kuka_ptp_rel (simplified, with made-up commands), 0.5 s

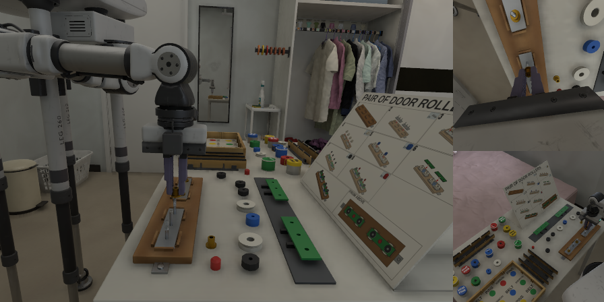R joints 97 95 -91 104 -85 88 -99, 594 -352 76, 0 1 -100, 96 27 0, 11. Torso joints 556. Base. Camera 792 -794 274, -22 94 -25, 97 23 4

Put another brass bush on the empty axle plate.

PTP_REL {A1 0.58, A2 -0.39, A3 -0.50, A4 0.90, A5 -0.53, A6 -0.47, A7 0.29}
GRIP(0.3)
